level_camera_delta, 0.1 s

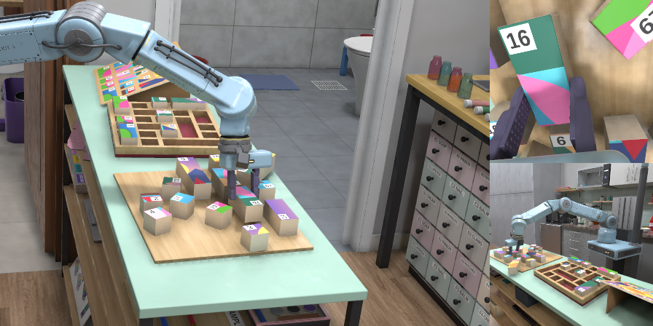R 49 713 1536, 10 97 -23, -92 0 -39, 38. Base. Camera 763, 4 39 92, 100 -10 0

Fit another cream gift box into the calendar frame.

R500474500500500500494 B500500500
